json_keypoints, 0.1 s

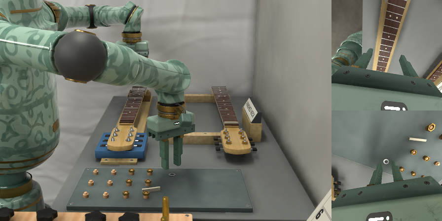R 484 -185 35, 0 0 -100, -80 -60 0, 26. L 343 314 141, 0 0 -100, 100 0 0, 75. Base. Camera 502 -1183 469, -3 96 -29, 100 3 -1
{"right": {"points": [484.1, -184.4, 155.3, 502.6, -171.3, 35.3, 466.0, -198.5, 35.3]}, "left": {"points": [343.1, 312.9, 260.8, 391.0, 313.3, 140.9, 295.8, 313.7, 140.7]}, "base": [0.0, 0.0, 0.000]}

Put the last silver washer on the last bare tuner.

{"right": {"points": [484.2, -184.3, 150.1, 502.8, -171.2, 30.1, 466.2, -198.4, 30.1]}}
